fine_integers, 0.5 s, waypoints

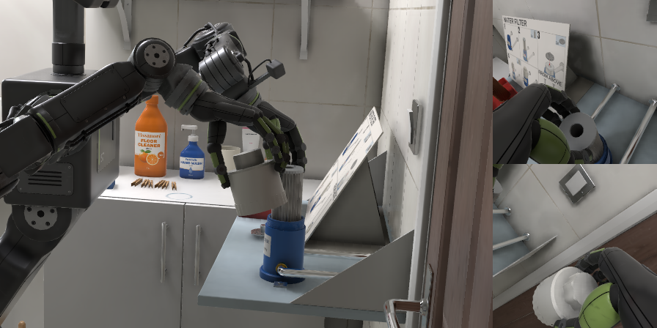R 406 -373 250, 32 -13 -94, 93 25 28, 70, tips 16 6 125, 21 92 125, 5 91 125, -13 85 122, -27 86 109. L 467 -136 209, 28 -21 -94, -58 -82 0, 49, tips 15 -15 124, 21 -79 126, 4 -79 126, -13 -71 122, -27 -73 109. Base. Camera 439 -1524 498, -3 98 -20, 100 4 5
40601,-37272,24958,17378,21931,1334,7022,1554,600,12452,2065,9151,12513,452,9094,12539,-1267,8478,12189,-2715,8577,10942,46708,-13637,20863,28454,-9060,5133,4933,1493,-1463,12441,2138,-7880,12558,410,-7911,12562,-1266,-7109,12151,-2739,-7307,10945,0,0,0

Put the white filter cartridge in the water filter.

40616,-37271,24974,17381,21932,1336,5533,1739,4797,11556,1877,6449,12311,643,7589,12432,-1263,8456,12187,-2707,8582,10939,46750,-13716,14829,28445,-9067,5144,3435,1708,-4288,11844,2002,-6074,12237,405,-6605,12260,-1265,-7055,12148,-2733,-7292,10944,3,-1,1
